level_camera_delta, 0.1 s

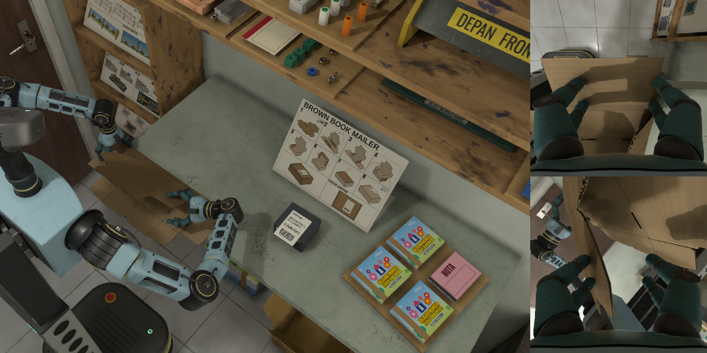R -247 1453 896, -89 37 28, 3 65 -76, 72, tips 19 -44 131, 19 44 131, -19 44 132, -19 -43 131. L -498 1525 1177, -1 100 -1, 61 1 79, 90, tips 18 53 131, 19 -53 131, -19 -53 131, -19 53 131. Base. Camera 1541, 3 82 58, 100 -4 0

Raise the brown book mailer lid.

R511465527482516531491t500503501i500494500m500495499r500505500 L499509500501499500498t500500500i500502501m500503502r500499500 B500500500
